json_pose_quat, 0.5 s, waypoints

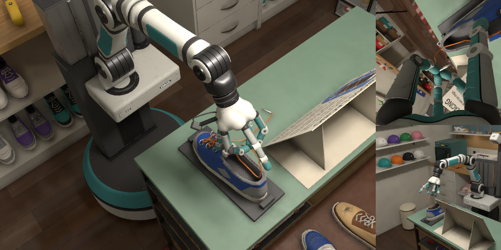R 731 3 228, 52 1 -86, -2 100 -1, 3, tips 0 -9 132, 98 -32 141, 7 9 133, -5 6 132, -93 -30 143. Base. Camera 1087 -420 1114, -48 33 -81, 66 75 -8
{"arm": {"position": [0.731, 0.003, 0.228], "rotation": [0.267, -0.012, 0.964, 0.000], "gripper": 0.003, "thumb": [0.000, -0.009, 0.132], "index": [0.098, -0.032, 0.141], "middle": [0.007, 0.009, 0.133], "ring": [-0.005, 0.006, 0.132], "little": [-0.093, -0.030, 0.143]}, "base": [0.000, 0.000, 0.000]}

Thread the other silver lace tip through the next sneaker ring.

{"arm": {"position": [0.696, 0.000, 0.198], "rotation": [0.267, -0.016, 0.964, -0.003], "gripper": 0.001, "thumb": [0.000, -0.006, 0.130], "index": [0.102, -0.034, 0.138], "middle": [0.004, 0.005, 0.131], "ring": [-0.003, 0.005, 0.130]}}
